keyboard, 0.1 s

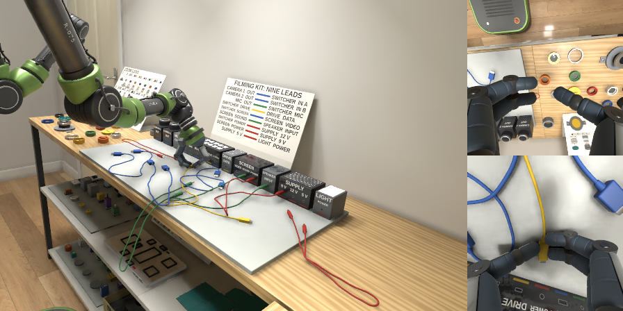R -119 434 1093, 0 100 -1, -96 0 27, 7, tips 0 -15 129, 12 8 130, -12 9 131. L -592 217 1284, 0 100 0, -55 0 83, 20, tips 0 19 130, 12 -18 131, -12 -18 131. Base. Camera 447, 2 33 95, 100 -7 0

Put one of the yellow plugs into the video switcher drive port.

R> r6 x7
